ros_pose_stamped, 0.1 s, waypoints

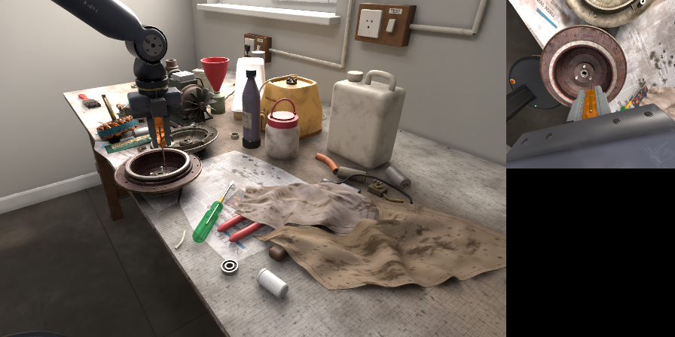R 583 11 131, 0 0 -100, 98 -18 0, 19. Base. Camera 348 -702 461, 50 71 -49, 82 -58 0
pose: {position: {x: 0.5828, y: 0.0109, z: 0.1305}, orientation: {x: -0.768, y: -0.640, z: 0.000, w: 0.000}}
gripper: {position: 0.0191}
base: {forward: 0.0000, left: 0.0000, turn_left: 0.000}

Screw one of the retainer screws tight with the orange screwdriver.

pose: {position: {x: 0.5820, y: 0.0112, z: 0.1305}, orientation: {x: -0.380, y: -0.925, z: 0.000, w: 0.000}}
gripper: {position: 0.0001}
base: {forward: -0.0006, left: -0.0002, turn_left: 0.000}
